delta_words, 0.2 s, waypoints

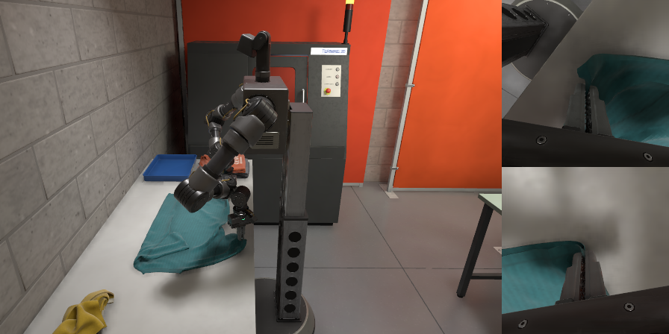R -129 903 1722, 0 100 0, 100 -1 -3, 3. L -36 879 1275, 0 100 1, -88 1 -47, 3. Base. Camera 934, 0 39 92, 100 -1 0

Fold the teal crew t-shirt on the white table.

R left 11 up 17 away 1 tipaway 0 close 2 L left 25 up 39 cw 7 close 3 B500500500
